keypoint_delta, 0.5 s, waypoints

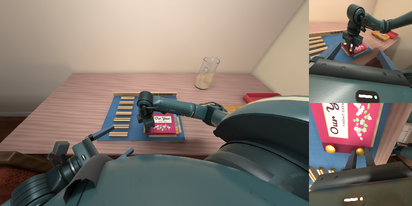R -38 506 299, 0 100 1, 32 1 -95, 24. L -122 349 156, 68 20 70, 72 -1 -70, 110. Base. Head -27 46. Camera 1332, 0 72 69, 100 0 0

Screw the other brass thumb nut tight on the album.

R501500499504500495495500505 L500500500 B500500500 E501500
